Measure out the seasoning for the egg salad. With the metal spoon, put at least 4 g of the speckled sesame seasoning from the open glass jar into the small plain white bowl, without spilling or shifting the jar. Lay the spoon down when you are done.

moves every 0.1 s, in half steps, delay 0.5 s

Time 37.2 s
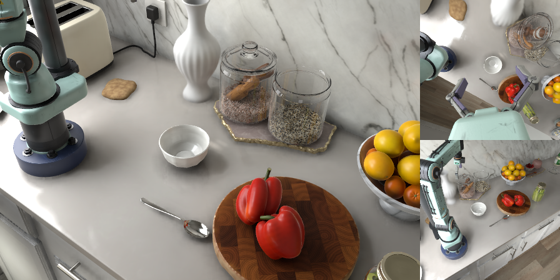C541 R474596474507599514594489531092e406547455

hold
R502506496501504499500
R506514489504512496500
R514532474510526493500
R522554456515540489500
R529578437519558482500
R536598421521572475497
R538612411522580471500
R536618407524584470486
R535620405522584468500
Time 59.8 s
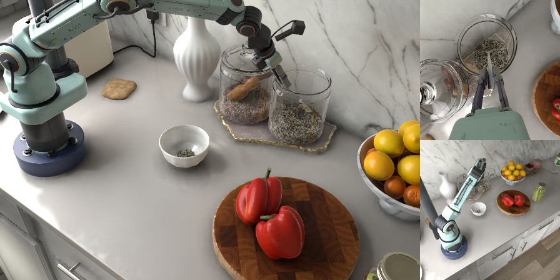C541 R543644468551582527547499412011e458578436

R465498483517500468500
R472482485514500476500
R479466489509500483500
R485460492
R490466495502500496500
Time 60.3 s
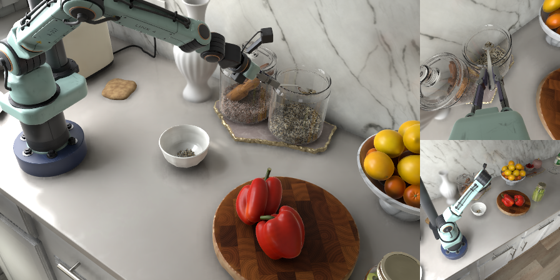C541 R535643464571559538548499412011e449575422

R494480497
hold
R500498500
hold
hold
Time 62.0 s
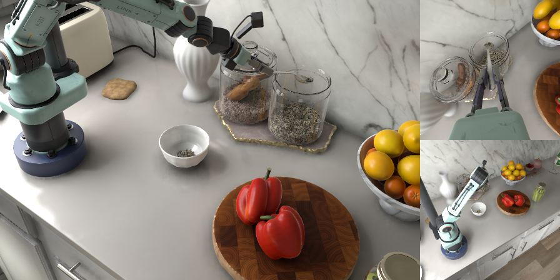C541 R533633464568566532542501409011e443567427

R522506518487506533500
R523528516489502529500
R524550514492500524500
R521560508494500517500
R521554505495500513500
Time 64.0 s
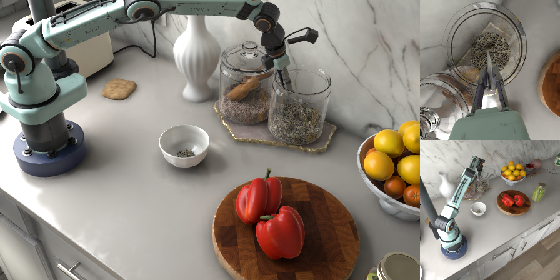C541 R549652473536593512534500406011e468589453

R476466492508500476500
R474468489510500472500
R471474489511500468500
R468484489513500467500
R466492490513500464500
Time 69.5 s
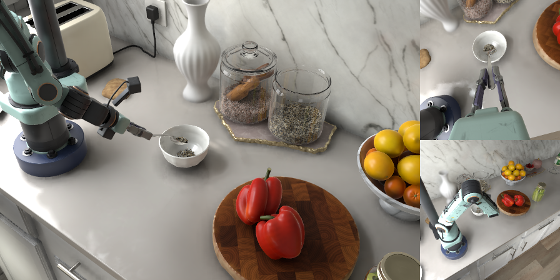C541 R466651431543578544572500430011e410556421

R533480532471500527500
R531480531472500526500
R526484525478502520500
R519490521485502514500
R511496512493500507500
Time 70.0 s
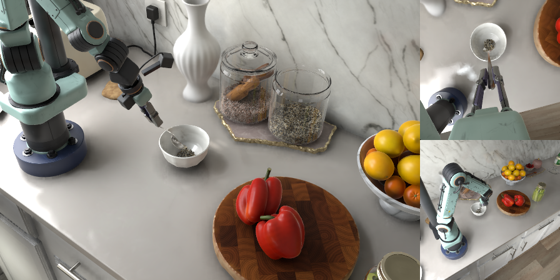C541 R472647436524594525572500431011e414551435

hold
hold
hold
hold
R506490500501502499500
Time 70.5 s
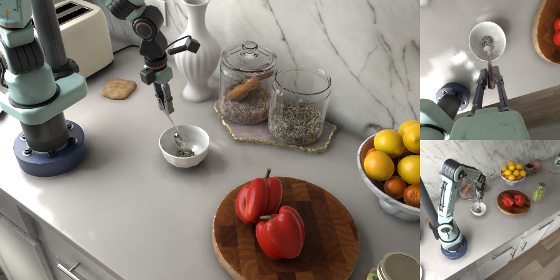C541 R478643443508599507571499430011e421551440

R514480503504504496500
R528460510507506493500
R543444514512508489500
R560430521516510485500
R574424527519514480500
R585428530519516477500
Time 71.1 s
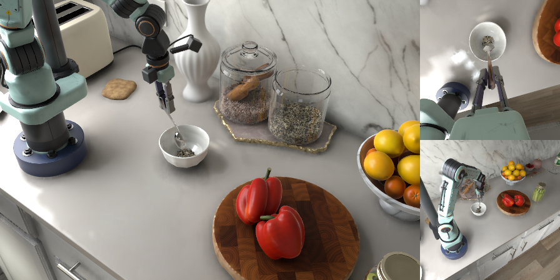C541 R479642443509599507571499430011e420551440

R591434533519518474500e517510474
R593442533519518474500
R595448535520520471500
R598458538518518472500
R603468538517518471500
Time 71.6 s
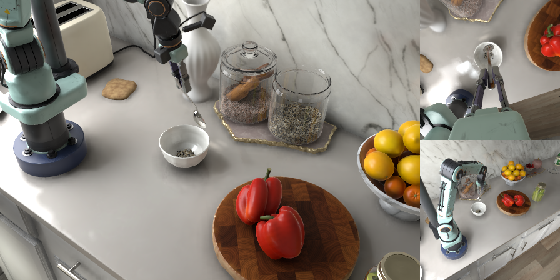C541 R491628447520596517565500424011e420551440

R606488541515516472500
R606510541514516476500
R595536538506512489500
R579556533498508504500
R563572527489504518500
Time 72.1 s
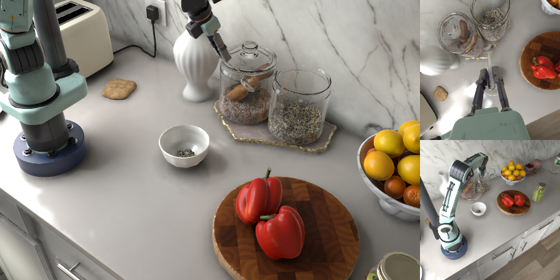C541 R512616456542587527554500416011e428555434

R549582523486502526500
R537586520485500528500
R529584517486500526500
R525572512489500521500
R522558512491500517500
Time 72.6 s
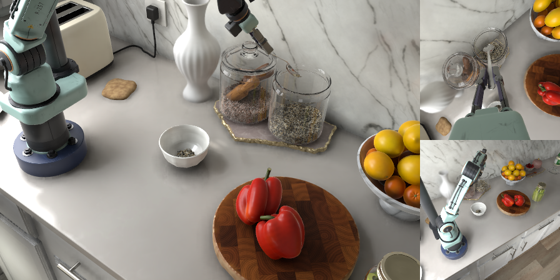C541 R534622464552581527545501411011e446565436

R524540511492500515500
R525530512494500514500
R521526511
R515528508499500501500
R511530506502500496500
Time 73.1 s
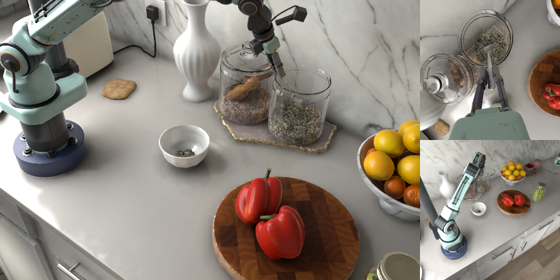C541 R542640469535592518545500411011e462579446

R513528505502500493500
R513526505503500492500
R511522506505500490500
R510518505508500488500
R510512505508500485500
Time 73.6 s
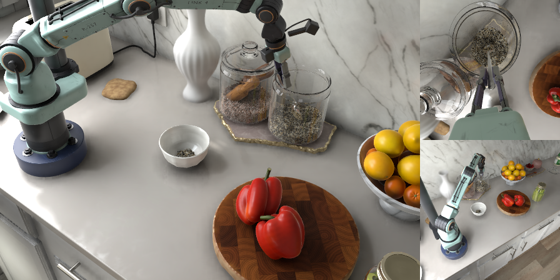C541 R546647471529595514545500411011e468588453

R507504502508500485500
R500496500508500485500
R493486495508500485500
R486478494508500482500
R482470492509500481500
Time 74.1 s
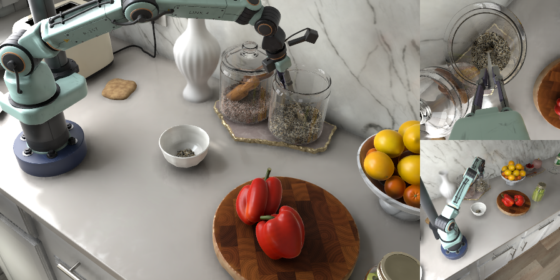C541 R549652472536592518545500411011e468589449

R478466491511500479500
R474468486512500475500
R471474486514500471500
R471484486515500467500
R469492485517500465500
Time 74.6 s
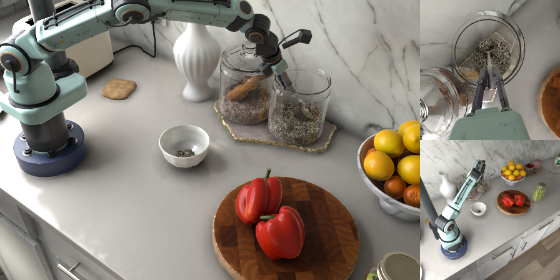C541 R548650472547585523545500410011e463583441

R467494485517500465500
R467492485517498465500
R467494485517498465500
R468498486517500465500
R468500486517500465500
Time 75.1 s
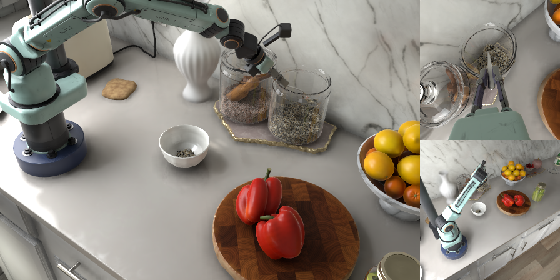C541 R542644469565569532544500410011e454577428

R469498485517500468500
R475484485512500475500
R479470489509500483500
R485462492
R489464494502500496500
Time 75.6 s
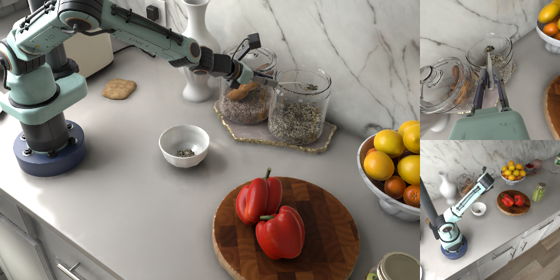C541 R534643465580544540545500411011e448579417

R496476498
hold
R500498500
hold
hold
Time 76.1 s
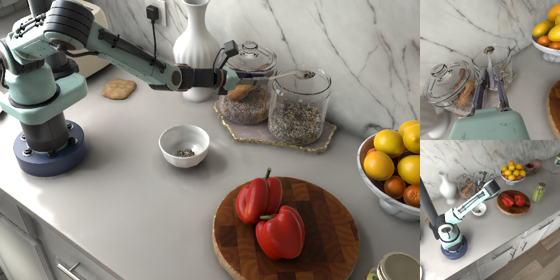C541 R529639462586528543545500410011e445581411

hold
hold
R494498497501500499500
R488494492503498497500
R471490483502496496500
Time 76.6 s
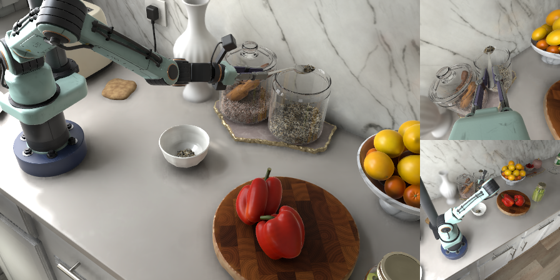C541 R529636462586528543545500411011e443579412

R456490476503492494500
R436494466503490494500
R422502457503488494500
R410512453500486497500
R404522449500484500500
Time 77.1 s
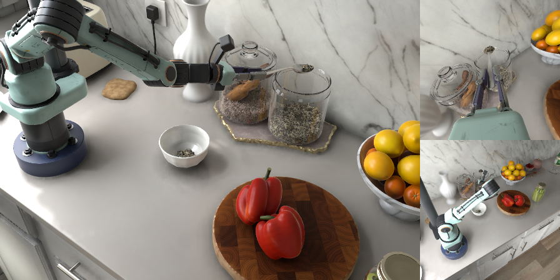C541 R527635461586526544545500411011e441578410

R404532449500484503500
R404540449498486504500
R406546451497486506500
R406550454497486506500
R406552454497486506500
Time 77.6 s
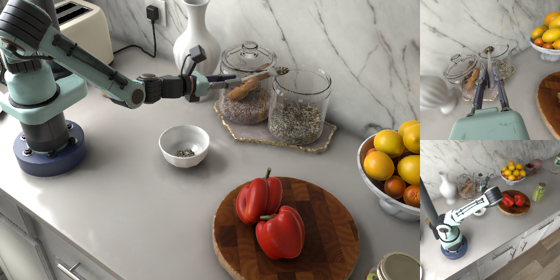C541 R509636451582524552554500416011e428578402

R406552454496486504500
R407552452494486505500
R407550452496486504500
R411548454497488506500
R418544459497488506500
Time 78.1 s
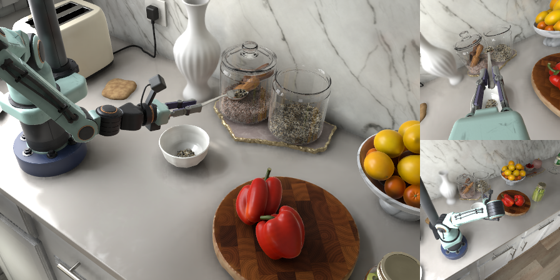C541 R490645441576527559562500421011e416580396

R440528471491492511500
R462510483485494516500
R486492497478496523500
R501482504473498527500
R511478512471500530500
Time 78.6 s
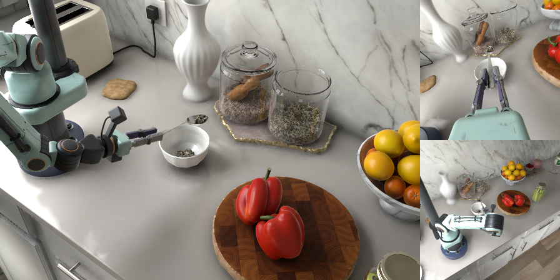C541 R467657429568532566570500428011e401585392

R515476513469500531500
R516476515469500531500
R518476516471500530500
R519476518471500530500
R522476521471500530500
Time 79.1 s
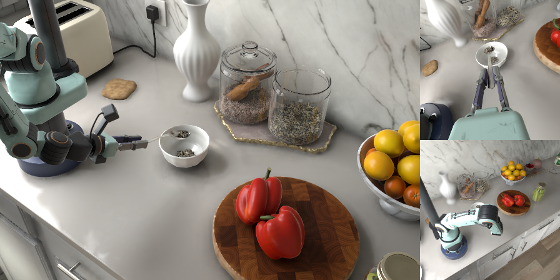C541 R463656427559554560572500430011e404570402

R525476524471500530500
R529478528471500530500
R531478531471500530500
R533478532469500528500
R533478532471500527500
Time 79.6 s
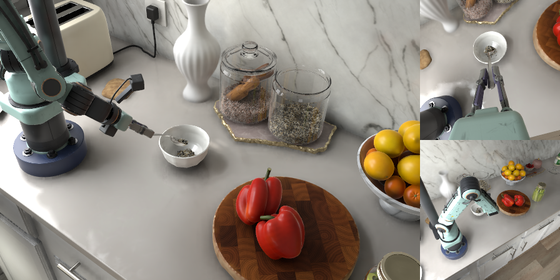C541 R467650431542579544572500430011e412555423

R531480531472500526500
R526484525479500522500
R518488519487500515500
R511494512493500507500
hold
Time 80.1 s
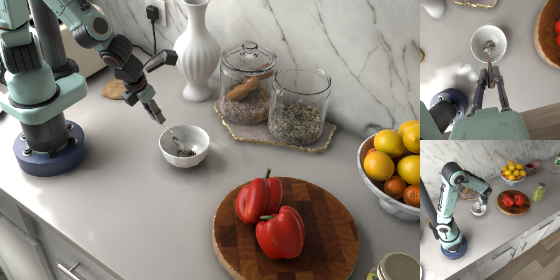C541 R474645438522595522572500430011e416550438

hold
hold
R506492500501502499500
R513482505504504496500
R526462511509508492500
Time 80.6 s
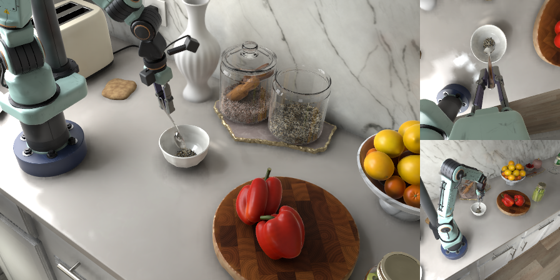C541 R478643443511599511572500430011e420551440

R540446517512510486500
R557430523516516482500
R570424528518520478500
R578426534519522477500
R583434537518524475500
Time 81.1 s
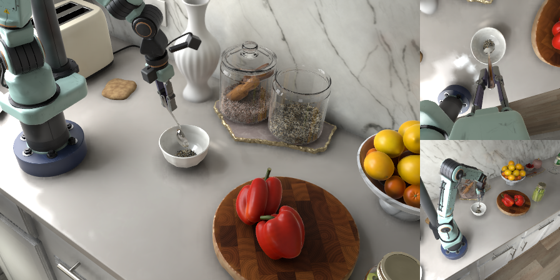C541 R480640443514598513570500429011e419550441

R588442539518524472500
R593450542517524471500
R597458543517524471500
R603470547514524471500
R607488548512524472500
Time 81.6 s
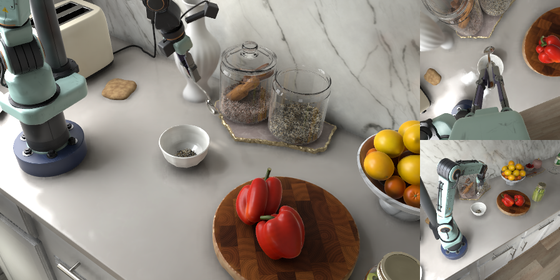C541 R496624450532592523558500419011e418550442

R607508548511522476500
R596534542505518490500
R579554533498512504500
R564572525492506518500
R550582519489502526500
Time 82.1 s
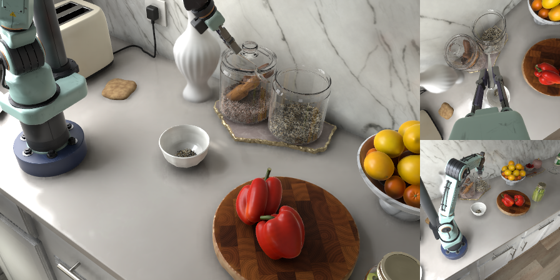C541 R518615461555579525542500409011e427553439

R540586514489500529500
R532582511489500526500
R527572508491500522500
R522558509492500518500
R524542508495500515500
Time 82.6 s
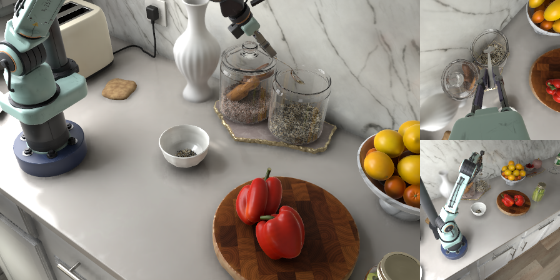C541 R536627469554582520534501406011e448565440

R527530508495500515500
R522526507
R517528506499500501500
R513530505
R513528505503500494500
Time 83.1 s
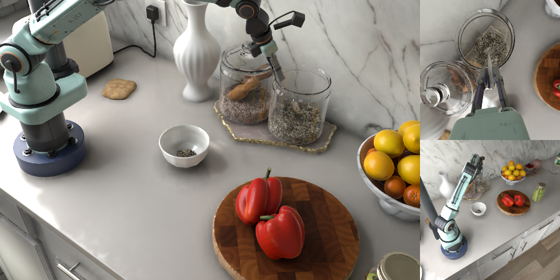C541 R542643471538591514534500406011e461578448

R511526503503500492500
R511522503505500487500
R511518503503500486500
R511512503505500485500
R508506503505500485500
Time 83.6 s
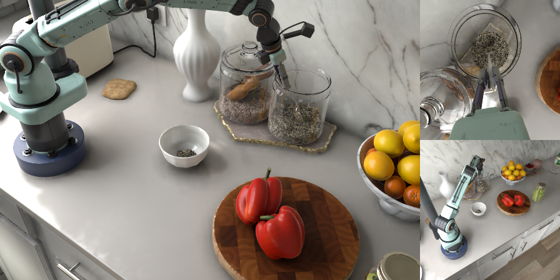C541 R546649473536593513534500406011e466585452

R504498502505500485500
R496488498506500483500
R487480495506500483500
R480472494506500480500
R476468492507500478500
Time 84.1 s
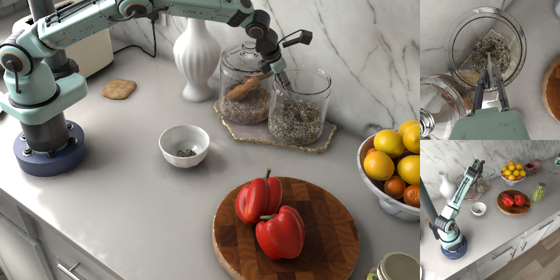C541 R549653473545588516533500406011e466585448

R473468492509500475500
R472472490511500471500
R469480490513498467500
R468488489511498462500
R467494487513500461500
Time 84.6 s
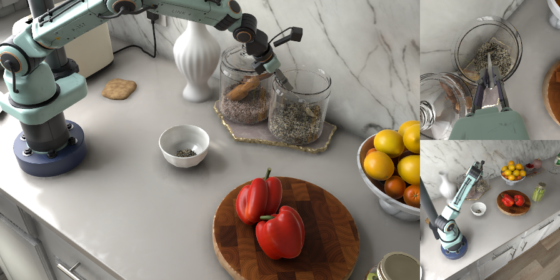C541 R546648472558579520533500406011e461579441

R465494489513500464500
R464494487513500464500
R464494487513500464500
R465496489513500464500
R468494489513500467500
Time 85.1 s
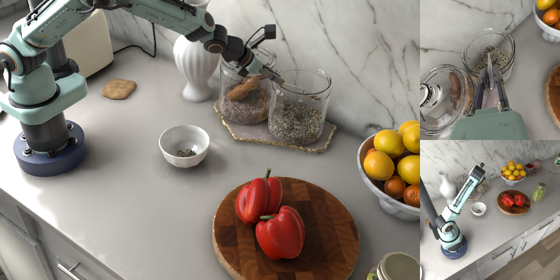C541 R539644470576559527534500406011e453573432

R471484489510500472500
R476470489506500480500
R483464494503500489500
R489468497
R496480498500500497500
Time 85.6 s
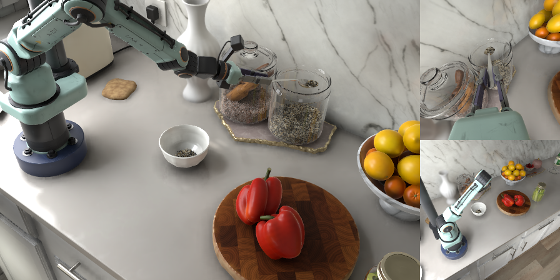C541 R531643467589532532534500406011e451577422

hold
hold
hold
R494496497
R486494491501498499500
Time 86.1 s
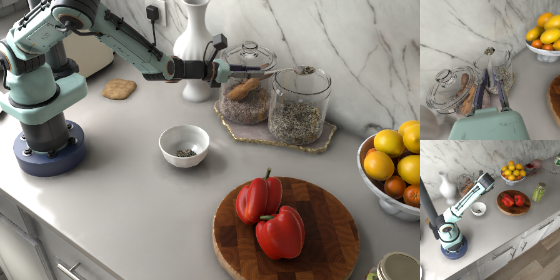C541 R527636466592523533534500406011e447576419

R472490482503494497500
R459490473502490496500
R438492462500486497500
R424496453501484499500
R412506446500482500500
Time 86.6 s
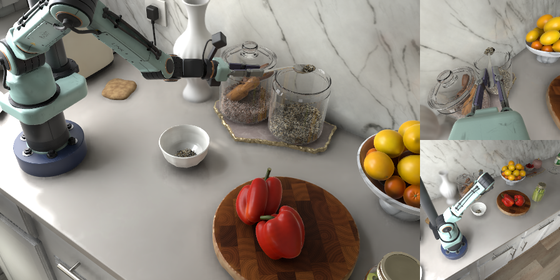C541 R526636465592522533534500406011e446575419

R407516444500480500500
R405530444499480501500
R406538445498480504500
R407546447497482506500
R409550448497482506500
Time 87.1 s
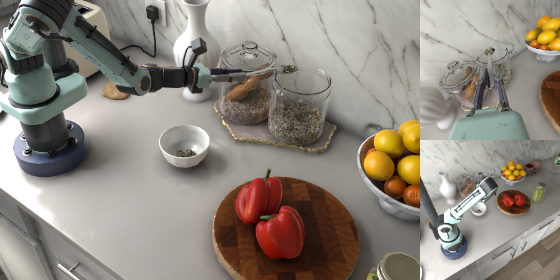C541 R512634456588521543543500410011e435574410

R409554448497482506500
R409554448497482506500
R409554448497482506500
R409554448498482504500
R413552450498482504500
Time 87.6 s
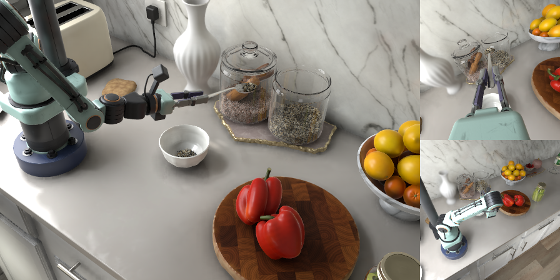C541 R491643443580524554556500417011e420578399

R420546454497484506500
R439530466493488510500
R463514480487492515500
R486494494478496523500
R501482504473498527500
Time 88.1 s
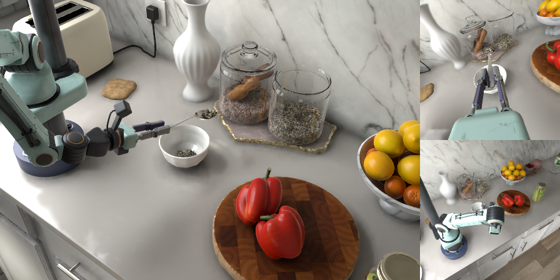C541 R471655431572527564567500426011e408584393

R509476510471498530500
R515476513471500530500
R516476515469500531500
R516476518469500531500
R519476518469500531500
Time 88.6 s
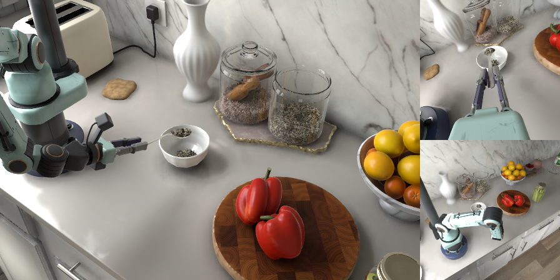C541 R463657427563544564571500430011e407575398

R522476524471500530500
R526476525471500530500
R527476527471500530500
R531478528471500530500
R533478532471500530500
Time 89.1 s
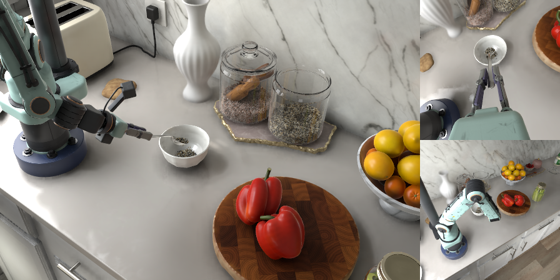C541 R466651430548572549571500430011e413558420

R534478534472500529500
R533480532472500526500
R526484525478500520500
R519488518485500514500
R511494509493500507500
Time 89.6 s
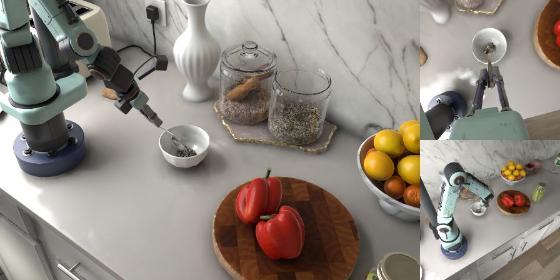C541 R473646437528591529571501430011e416551438

R504498504
hold
hold
hold
R507492502501502499500
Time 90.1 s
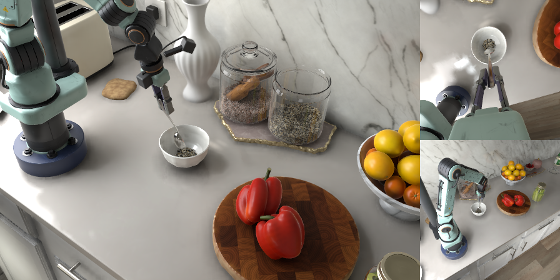C541 R478643442514598514571500430011e419550443

R513482505503504497500
R526462511509508492500
R540446517512510486500
R557430523516514482500
R568424530518518478500
R578428531519520477500
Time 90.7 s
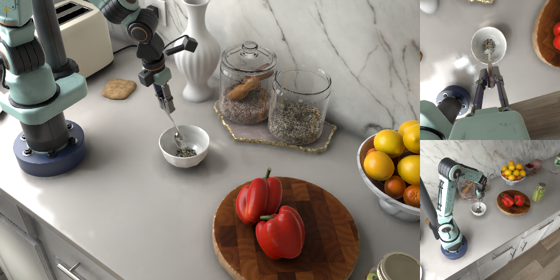C541 R479642442515598514571500429011e419550443

R584434534519522474500
R589442538518522472500
R593448539517522471500
R599458542517522471500
R602470542517520471500
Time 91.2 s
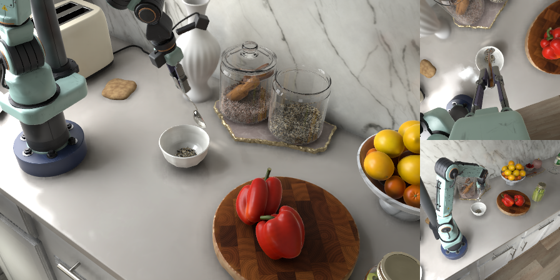C541 R490629447528593523563500422011e417549444

R607488545515520472500
R609508544511518476500
R597532541505514487500
R582552533499510501500
R564568525492504515500
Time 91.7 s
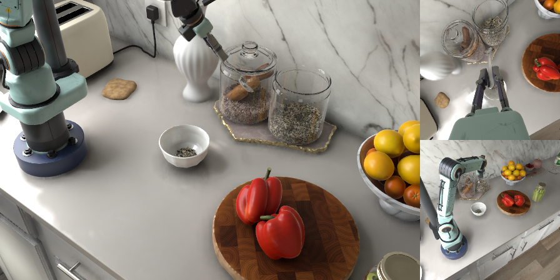C541 R511616457551581528549500413011e423552442

R550580519489502526500
R539586516486500529500
R532584514488500528500
R526572511491500522500
R522560509492500518500
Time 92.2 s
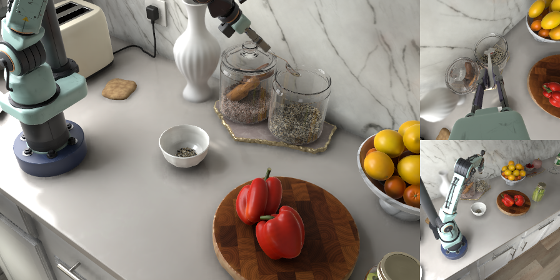C541 R533621466562574526539501408011e442561439

R524544508492500515500
R525532509494500514500
R522526509
R518526508
R514528506
